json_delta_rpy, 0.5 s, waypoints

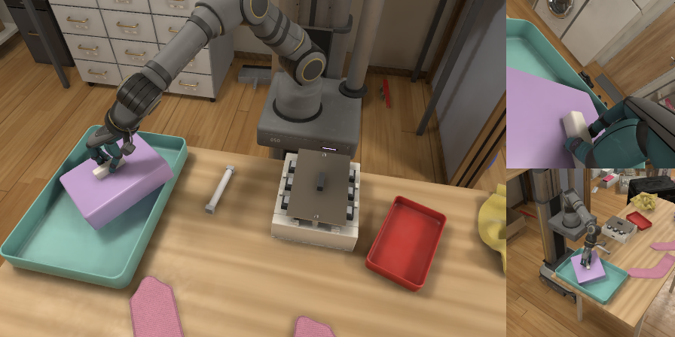R 483 -355 85, 1 0 -100, 8 -100 0, 4, tips 28 31 101, 15 53 105, 1 43 102. Base. Camera 941 77 689, -64 -16 -75, -23 97 -1

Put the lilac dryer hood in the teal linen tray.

{"arm": {"position": {"x": 5.8, "y": -4.6, "z": 22.4}, "rotation": {"roll": 0.1, "pitch": 1.0, "yaw": 14.6}, "grip": 0.00, "thumb": {"thumb_x": -7.0, "thumb_y": 37.1, "thumb_z": -25.5}, "index": {"index_x": 1.1, "index_y": -33.7, "index_z": -20.1}, "middle": {"middle_x": 2.5, "middle_y": -8.3, "middle_z": -4.8}}, "base": {"forward": 0.2, "left": -0.1, "turn_left": 0.0}}
